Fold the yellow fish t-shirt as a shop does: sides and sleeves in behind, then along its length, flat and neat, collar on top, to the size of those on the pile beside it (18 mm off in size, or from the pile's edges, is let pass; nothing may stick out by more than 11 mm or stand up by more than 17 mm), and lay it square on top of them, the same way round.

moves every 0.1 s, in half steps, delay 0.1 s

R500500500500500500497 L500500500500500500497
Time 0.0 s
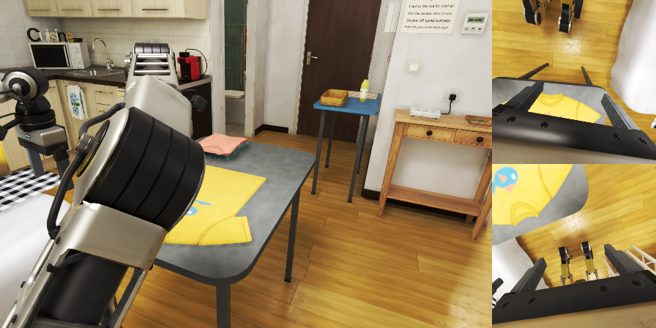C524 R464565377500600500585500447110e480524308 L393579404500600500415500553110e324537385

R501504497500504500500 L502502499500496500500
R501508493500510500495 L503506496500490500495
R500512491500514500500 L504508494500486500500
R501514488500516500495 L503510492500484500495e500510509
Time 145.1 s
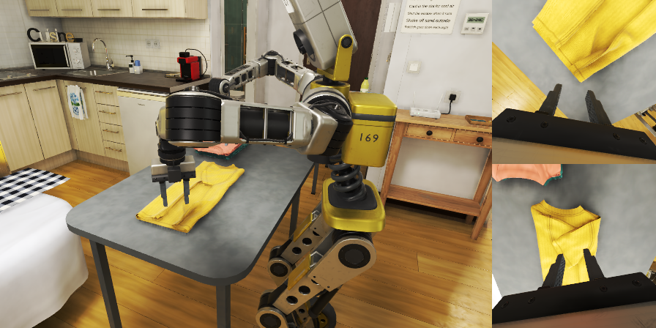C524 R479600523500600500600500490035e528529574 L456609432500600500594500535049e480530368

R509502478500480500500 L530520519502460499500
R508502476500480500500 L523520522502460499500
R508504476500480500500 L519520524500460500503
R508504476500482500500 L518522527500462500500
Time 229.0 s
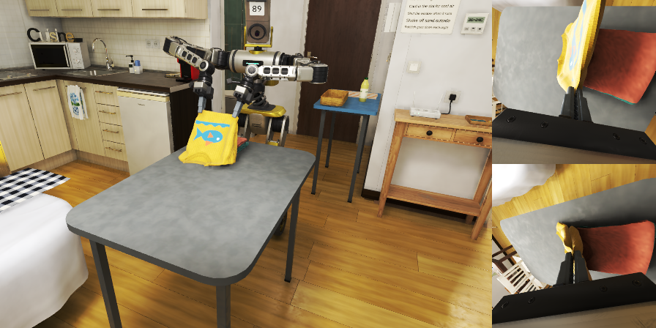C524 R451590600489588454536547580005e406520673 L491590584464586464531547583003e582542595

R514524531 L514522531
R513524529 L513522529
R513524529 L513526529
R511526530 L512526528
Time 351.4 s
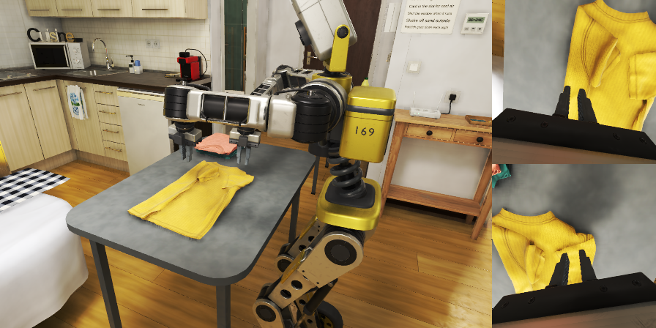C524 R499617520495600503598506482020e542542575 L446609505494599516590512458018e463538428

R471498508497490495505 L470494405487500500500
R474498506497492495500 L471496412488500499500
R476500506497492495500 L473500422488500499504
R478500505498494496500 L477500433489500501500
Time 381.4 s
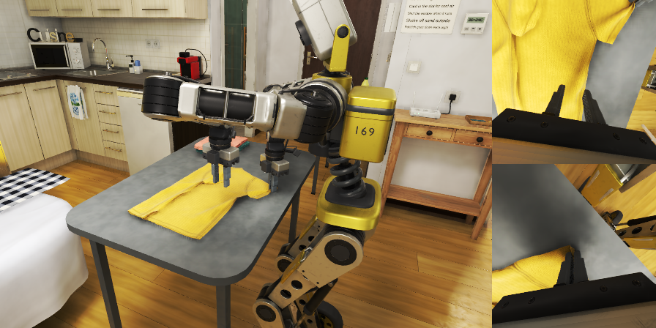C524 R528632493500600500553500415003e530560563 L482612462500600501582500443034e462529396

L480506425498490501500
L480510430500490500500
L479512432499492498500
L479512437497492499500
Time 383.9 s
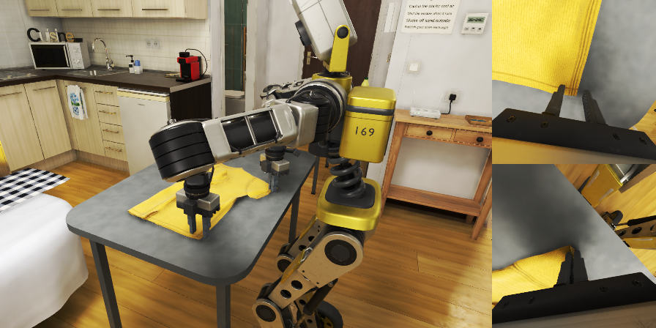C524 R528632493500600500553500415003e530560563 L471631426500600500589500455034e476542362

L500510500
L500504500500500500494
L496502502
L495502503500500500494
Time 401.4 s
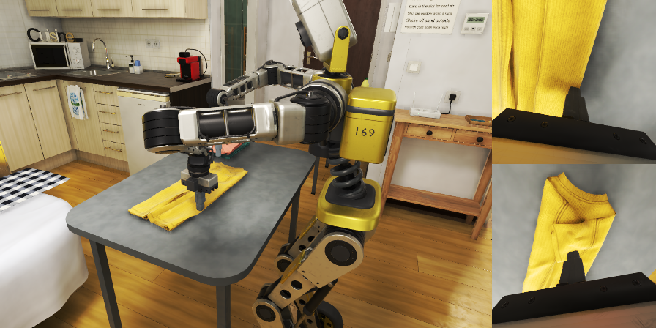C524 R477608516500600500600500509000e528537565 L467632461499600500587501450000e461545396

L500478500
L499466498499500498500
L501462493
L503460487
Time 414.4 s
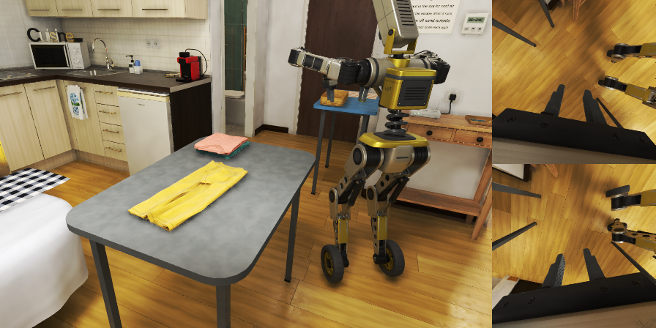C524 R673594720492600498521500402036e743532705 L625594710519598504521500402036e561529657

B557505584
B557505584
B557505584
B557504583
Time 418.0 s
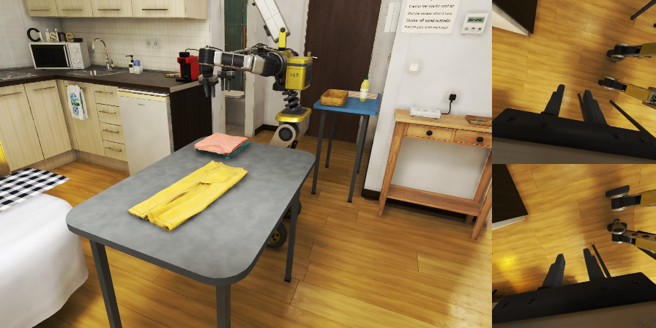C524 R469594767497600492591500459036e529532814 L449594721508598517592500460036e456529641

B501500517
B503500524
R497500499 L499500498 B504500530
R499500498 B505500536
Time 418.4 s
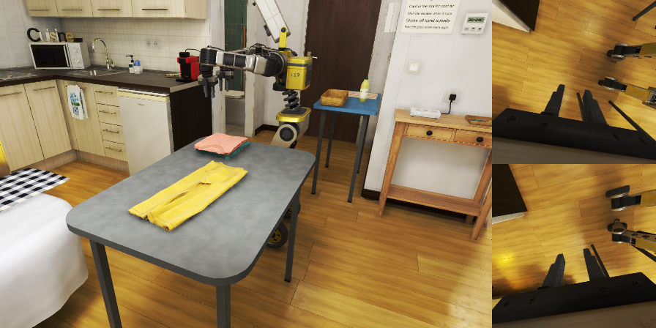C524 R465594762497600492594500465036e521532812 L448594715507598518594500465036e459529634

B506500542
B507500548
L499500498 B507501553
R499500498 B507501558
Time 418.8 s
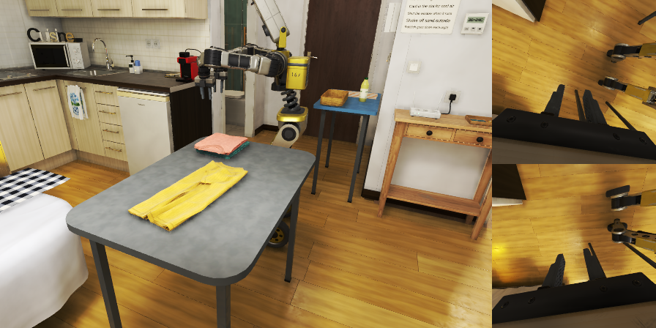C524 R455594749498600491597500477036e502532805 L444594700504598519598500478036e467529621

B507500563
B508500568
B509501572
B509501575
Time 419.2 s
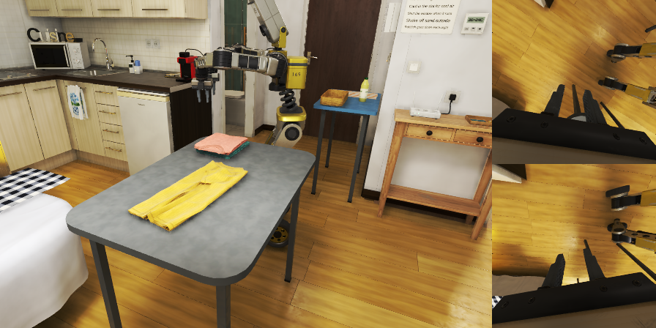C524 R444594728500600491600500497036e478532792 L443594678501598519600500498036e482529604

B509501578
B510500580
B510500582
B510501583
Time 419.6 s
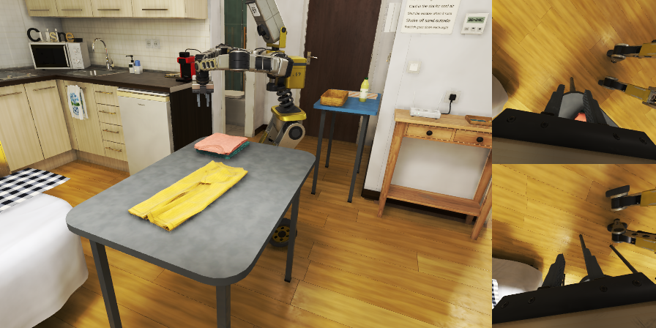C524 R437594700502600492598500521036e454532770 L447594651496598519598500521036e503529588

L502500499 B510501584
B510501585
R500500500 B510501584
B510501583
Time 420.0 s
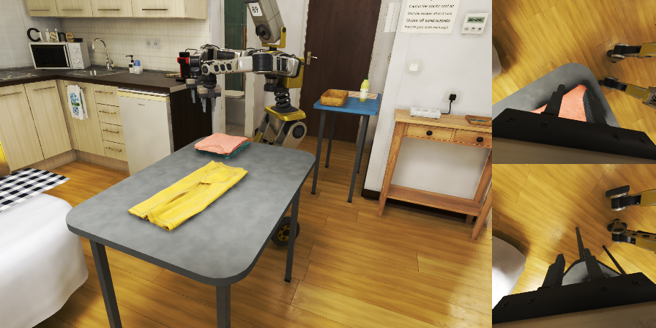C524 R437594665504600493588500548036e436532741 L461594621491598517587500548036e529529578

B510501581
B510500579
B509500577
B509501574
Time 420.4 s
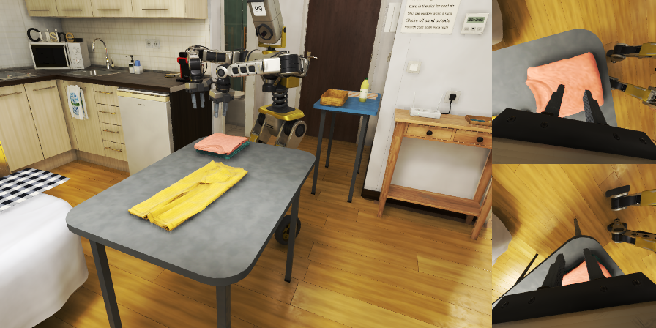C524 R443594640506600494576500566036e425532711 L476594603487598515575500566036e555529575

L500500500 B509501570
B508500566
B507500561
B507501556
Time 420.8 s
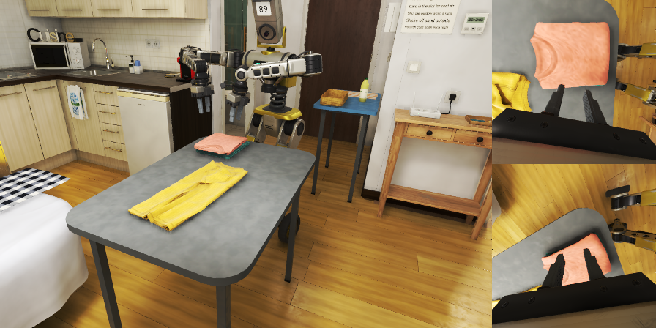C524 R455594618507600495560500580036e422532684 L495594588485598512560500580036e577529577

B506501551
B505500546
L498500501 B505500540
R498500501 B504500534
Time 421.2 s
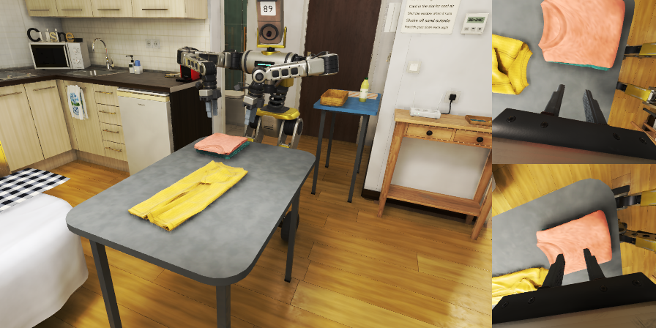C524 R466594603508600496547500588036e423532665 L510594580483598509547500588036e592529581

B503500527
R499500503 B503500520
L498498501 B502500514
R498500501 B501500507
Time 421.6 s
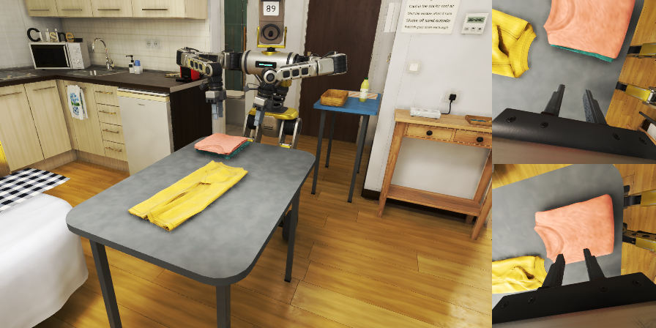C524 R472594597508600497541500591036e425532656 L518594576482598508540500592036e598529583

hold
hold
hold
hold
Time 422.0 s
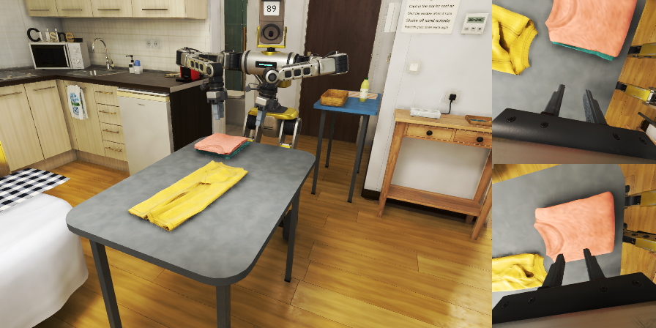C524 R472594596508600497540500592036e425532656 L518594576483598508540500592036e598529583

B502500500
B511500500
B524500500
B533500500
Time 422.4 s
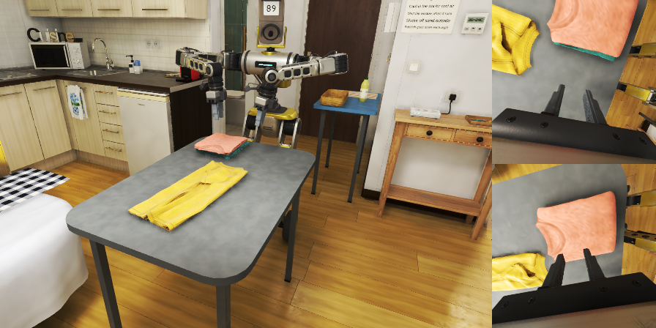C524 R471594592508600496540500592036e423532651 L516594572482598507540500592036e596529579

B531500500
B517500500
hold
hold
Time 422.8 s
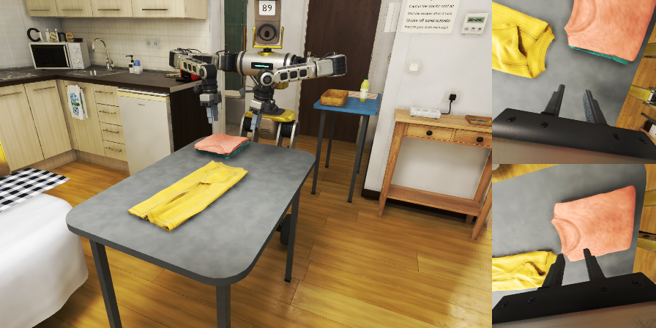C524 R467594584508600497540500592036e419532643 L513594564483598508540500592036e593529571

hold
hold
hold
hold
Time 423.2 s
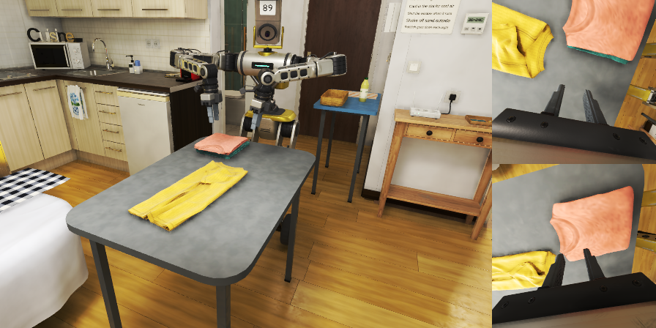C524 R467594585508600497540500592036e420532644 L513594564483598508540500592036e593529571

R496500502 L491506487497500499497
R494500501 L481514472493500499491
R489500501 L471522461491502500500
R487500502498502501500 L467524452491502500493
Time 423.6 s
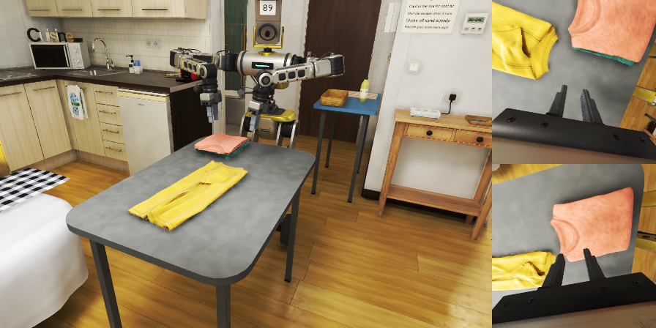C524 R466594585508600497540500592036e419533645 L509597559483598504540503592027e589531571

R486500503 L462528448488500499500
R484500504 L458532445487500500492
R482500505498500501500 L455536442485502501500
R482500505 L456536440484502499497
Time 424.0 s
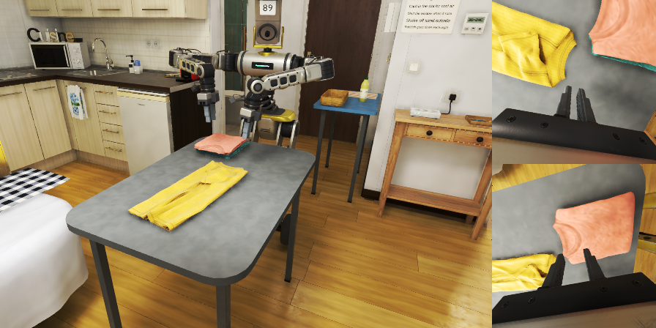C524 R463594586507600495541501591036e417533647 L500604547483598495541511591012e577535570

R482500505498502501500 L456538444484500499500
R482500505 L458540448487500500500
R482500505 L460538453491500500500
R484500504498500501500 L463536458492500502492
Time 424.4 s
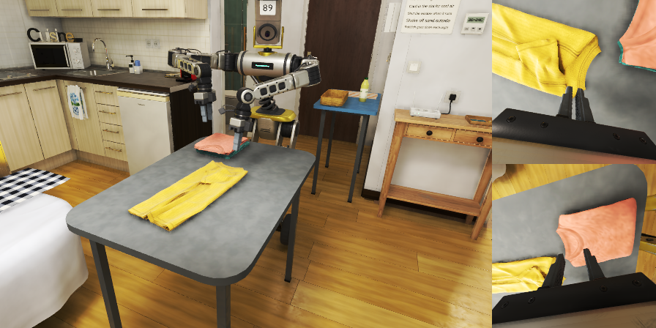C524 R459594587507600494542502591036e415533650 L491612536484598487541519589008e564541571

R486500503498502501500 L466534464492498502500
R487500502 L471530470494498501500
R490500503 L477526476496500500500
R492500502 L484520481496500500500
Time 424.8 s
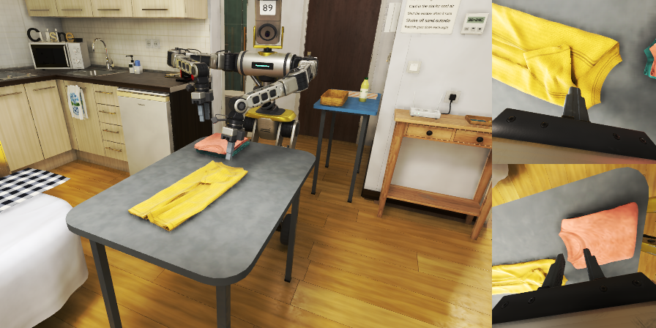C524 R456594587507600493542503590036e414533652 L485619529484597483541523589000e553547575

R494500501 L490510489
hold
hold
L500500500
hold
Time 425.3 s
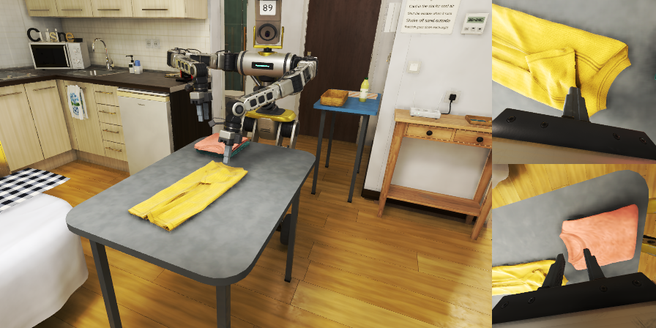C524 R455594587507600493542503590036e414533652 L483620528483597481540524588000e551549576

R501502497 L500506500
R502504495 L501512497
R501506493 L500518496
R501504493498502501500 L500520496
R501504493 L502520495
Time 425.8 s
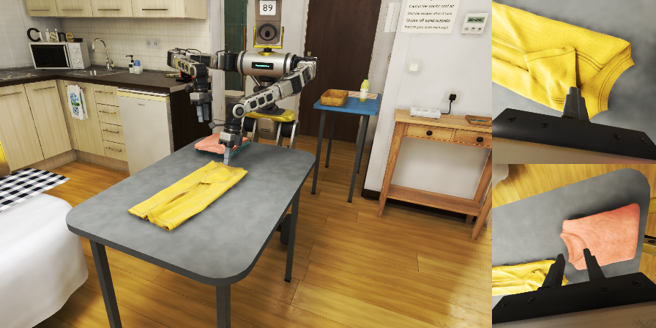C524 R455595586506600493543503590036e414533651 L484623527483597482541524588000e549551577

R500506491 L504520494498500501500
R501508488 L504520495
R501508488 L504518495
R501508488501502502500 L504514494
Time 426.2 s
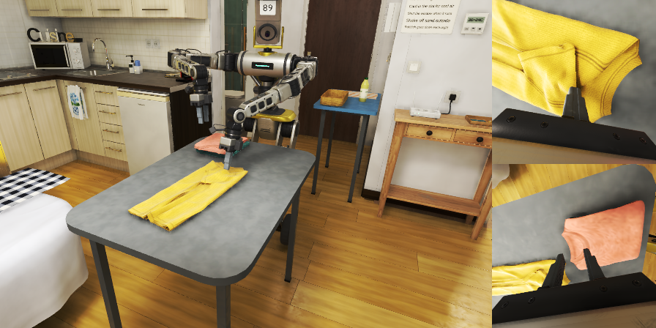C524 R455596584506600493543504590036e415534650 L484627526483597481540524588000e549554578

R500508487 L504512495
R500508487 L506510495
R500508487498502501500 L506508495
R499510485 L504506498
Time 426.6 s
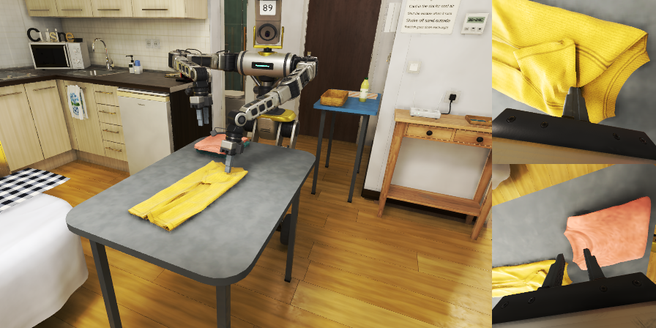C524 R455598581505600493544504590036e417535647 L485630525483597481540525588000e548555579

R501510484 L502504499
R501510484
R501510484499502503503 L500500500
R501510484 L500492500
